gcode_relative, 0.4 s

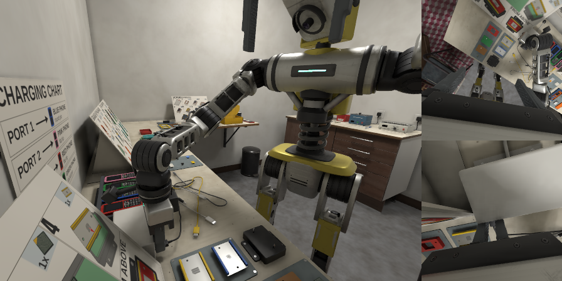R 557 -134 38, -1 0 -100, -36 -93 0, 15. L 449 57 447, 0 0 -100, 0 -100 0, 110. Base. Camera 736 181 380, -71 -65 -28, -68 73 2

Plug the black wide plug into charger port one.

T1 G91 G1 X-8.4 Y0.6 Z-0.4 A0.0 B0.0 C0.0 S0.0
